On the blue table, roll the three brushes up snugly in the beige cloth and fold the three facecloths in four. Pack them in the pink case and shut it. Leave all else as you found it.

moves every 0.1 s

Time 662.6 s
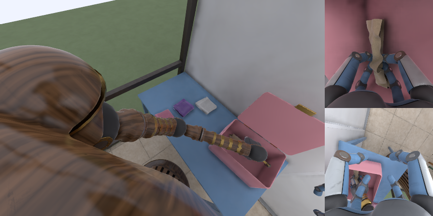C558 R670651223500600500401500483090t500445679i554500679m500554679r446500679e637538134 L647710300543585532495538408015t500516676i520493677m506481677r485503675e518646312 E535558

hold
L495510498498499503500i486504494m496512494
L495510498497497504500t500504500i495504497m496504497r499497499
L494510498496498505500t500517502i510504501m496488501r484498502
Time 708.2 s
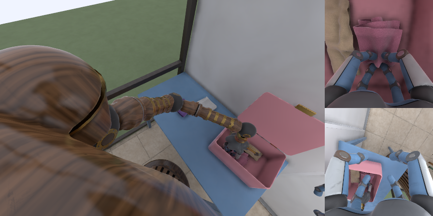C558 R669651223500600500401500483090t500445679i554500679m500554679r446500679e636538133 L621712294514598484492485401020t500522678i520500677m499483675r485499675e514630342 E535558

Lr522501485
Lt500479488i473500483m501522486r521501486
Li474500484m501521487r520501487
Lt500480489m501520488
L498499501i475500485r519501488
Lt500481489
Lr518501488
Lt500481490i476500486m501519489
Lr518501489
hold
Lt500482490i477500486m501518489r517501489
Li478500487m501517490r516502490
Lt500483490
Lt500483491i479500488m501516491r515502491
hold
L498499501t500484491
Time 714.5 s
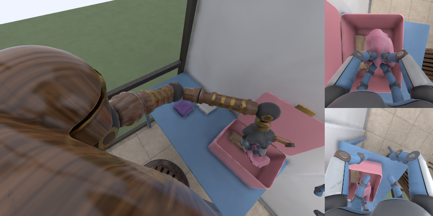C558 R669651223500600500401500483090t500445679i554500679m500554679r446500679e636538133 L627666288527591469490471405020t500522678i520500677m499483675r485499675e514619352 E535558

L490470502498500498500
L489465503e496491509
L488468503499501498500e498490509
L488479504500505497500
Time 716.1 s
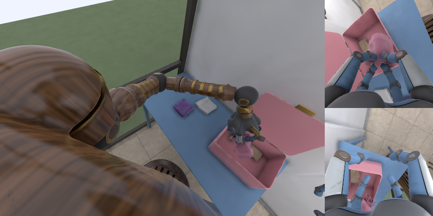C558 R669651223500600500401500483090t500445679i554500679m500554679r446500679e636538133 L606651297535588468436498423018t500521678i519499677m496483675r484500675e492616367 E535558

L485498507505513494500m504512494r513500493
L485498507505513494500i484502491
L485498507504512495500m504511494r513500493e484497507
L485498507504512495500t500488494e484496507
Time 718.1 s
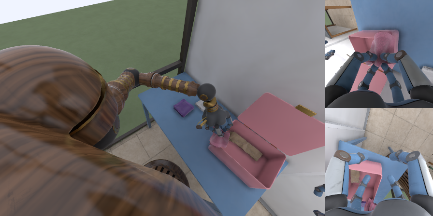C558 R670652223500600500401500483090t500445679i554500679m500554679r446500679e636538133 L583656309548580465416553507017t500520678i518498678m494484676r482500677e453614375 E535558

L490503504505512493500e485497501
L490502504505512493500e485497501
L489502504506512493500m506503499r508500496e485497501
L490502504506511492500t500494497i493503497r507500497e485498500
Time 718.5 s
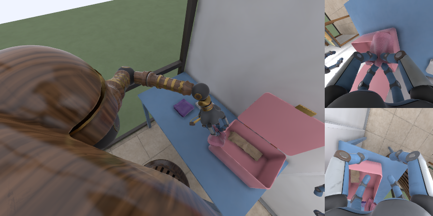C558 R670651223500600500401500483090t500445679i554500679m500554679r446500679e636538133 L579658311550578462427561529016t500520679i518497678m494484676r481500678e446612375 E535558

L490503503505510492500t500495497i494503497m506502499r506500497e484499498
L490504501505510491500t500496498m506501500r505500498
L490505501506510491500i495503498
L491506501506509490500m506501500r505500498
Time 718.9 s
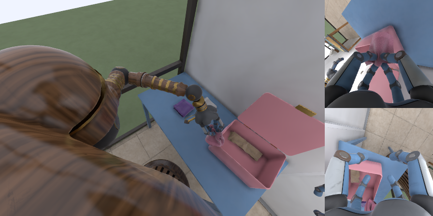C558 R670652223500600500401500483090t500445679i554500679m500554679r446500679e636538133 L576660312554575461439567543017t500520679i519497678m494483676r481500678e438612374 E535558

L491506501506509490500t500496498m505501500r505500498
L491505501506509490500i496502498m505500500r504500498
L491505501506508490500
L491506500506508490500t500497499r504500498
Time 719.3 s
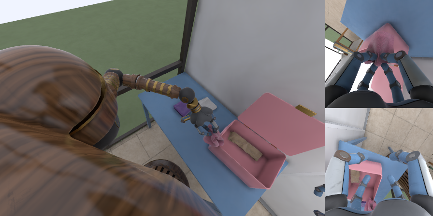C558 R670652223500600500401500483090t500445679i554500679m500554679r446500679e636538133 L572663312560569460458570558019t500520679i519498679m496481677r480500679e430613372 E535558

L491506500506509490500i496502498
L491506501506509490500m504501500r504500498
L491506502506509490500i497502499
L491506502506509490500t500498499m504500500r503500499
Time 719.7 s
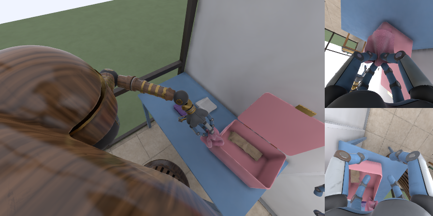C558 R670652223500600500401500483090t500445679i554500679m500554679r446500679e637538133 L569667313565563457478569569020t500520679i519498679m496481678r479500679e423612370 E535558

L491505501506509490500
L491505501506509490500i498502499m503500500r503500499e492492501
L491506500506509490500r503500499e494492502
L491506501506509490500m503500500
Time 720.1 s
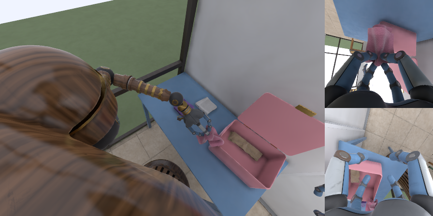C558 R670652223500600500401500483090t500445679i554500679m500554679r446500679e637538133 L566670313568557454498564576021t500520679i520499679m497479678r479500680e419608370 E535558

L492505501505508491500t500499499r503500499
L495502500503505494500
hold
Lt500498499
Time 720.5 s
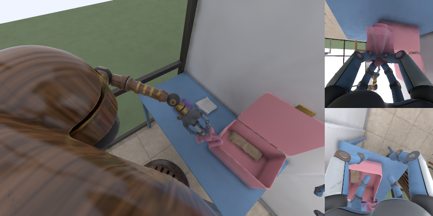C558 R670651223500600500401500483090t500445679i554500679m500554679r446500679e637538133 L564671313569553451510560579022t500520679i520499679m498479679r479500680e416608369 E535558

Lt500497499i496501498m502502499r504500498
Lm502503499r505500498
hold
hold
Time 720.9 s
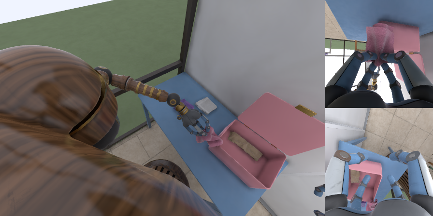C558 R670651223500600500401500483090t500445679i554500679m500554679r446500679e637538133 L564671313569553451510560579021t500520679i520499679m498480678r479500680e416608369 E535558

Li497501499m502501499r504500498
Lt500498499r503500498
Li498501499m502501500
Lm502501500
hold
Lr503500499
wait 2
Lt500499499
Lm501501500
L496499502
L488500507t500497499i497500499m501502499r504500498
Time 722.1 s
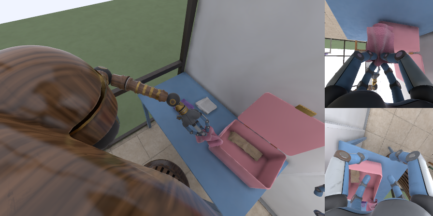C558 R670651223500600500401500483090t500445679i554500679m500554679r446500679e636538133 L563671314569553451510560579022t500520679i520500679m499479679r479500680e416608369 E535558

L481501511i496500498
L479502513e481496493
L479502513e482497492
L480501513i497501499
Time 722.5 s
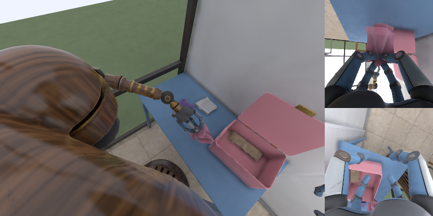C558 R670651223500600500401500483090t500445679i554500679m500554679r446500679e637538133 L555673320569553451510560579021t500520679i520499679m498479679r479500679e407606366 E535558

L482502512t500498499i498501499m502501499r503500498
L485506510
L488511508r502500499
L492516504500500499500r503500499
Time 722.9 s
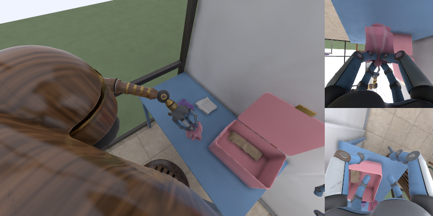C558 R670651223500600500401500483090t500445679i554500679m500554679r446500679e637538133 L549677325569553451510560579021t500520679i520499679m499479678r479500679e401608361 E535558

L496519501499500499500i496501498m501502499r504500498
L498520500e503518490
L498520501500500499500e503516491
L497520501500500499500m502503499e502517490
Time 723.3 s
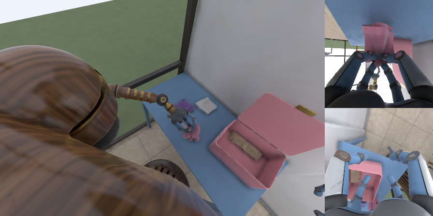C558 R670651223500600500401500483090t500445679i554500679m500554679r446500679e637538133 L549686325570551450511561578021t500520679i520499679m498479678r479499679e400615356 E535558

L496518502t500497499r504501498e501516490
L492513504e499507494
L488509507501500501500
L487507509502500502500t500498499m501502499r503501499
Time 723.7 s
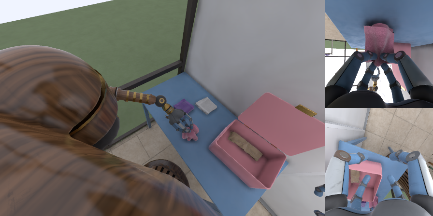C558 R670651223500600500401500483090t500445679i554500679m500554679r446500679e637538133 L546692327570552450511561579020t500519679i520500679m499479678r480499679e399618353 E535558

L487507509502500503500i497500499m501501499
L487507508502500503500t500499499i498500499
L486506508502500502500m501501500r502500499
L486506508502500502500
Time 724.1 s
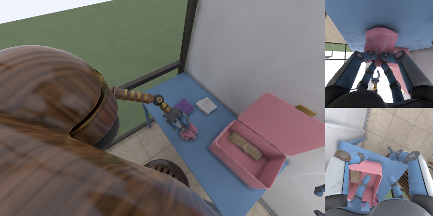C558 R670651223500600500401500483090t500445679i554500679m500554679r446500679e637538133 L540696331568556452508559581022t500520679i520499679m499479679r479500679e396616352 E535558

L486506508501500503500t500497499i496501498m501502499r503500498
L487506508502500503500m501503499r504500498e498495502
L488507508502500502500e499495502
L488507507502500502500
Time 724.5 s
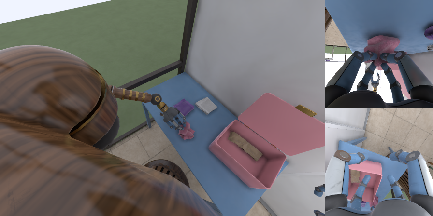C558 R670651223500600500401500483090t500445679i554500679m500554679r446500679e637538133 L534700335566560454506557582020t500520679i520500679m499480678r480499679e395614352 E535558

L488507508502500503500t500498499i497500499m501501499r503501499
L488506508502500503500
L488506507502500503500i498500499m501500500r502501499
L488506507502500503500t500498499
